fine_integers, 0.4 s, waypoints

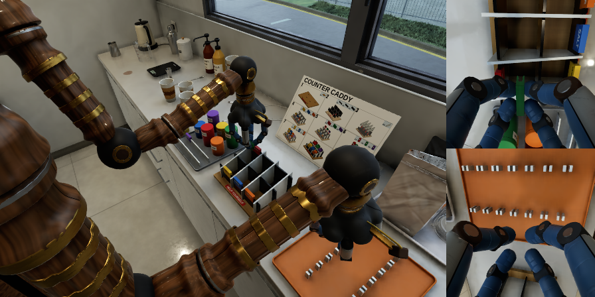R 549 -332 1056, 25 2 -97, -68 71 -16, 25, tips 0 -23 179, 22 0 178, 0 22 178, -23 0 178. L 609 115 1030, 4 -1 -100, -70 -71 -3, 16, tips 0 18 179, 18 -1 178, 1 -18 179, -18 1 178. Base. Camera 174 -486 1641, 36 67 -65, 84 -54 -9
54934,-33160,105567,-11011,26769,-1134,2504,0,-2285,17874,2212,-48,17840,15,2179,17850,-2260,18,17829,60863,11526,103044,-28936,11931,-684,1606,0,1772,17913,1840,-59,17850,105,-1794,17880,-1806,70,17775,0,0,0

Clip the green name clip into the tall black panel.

54934,-33173,105562,-11013,26766,-1115,2490,0,-2299,17835,2223,-37,17838,8,2233,17844,-2249,21,17832,64383,5332,102040,-28883,11917,-782,137,0,1487,17689,1436,275,17648,-11,-1448,17730,-1606,-230,17675,10,9,-1
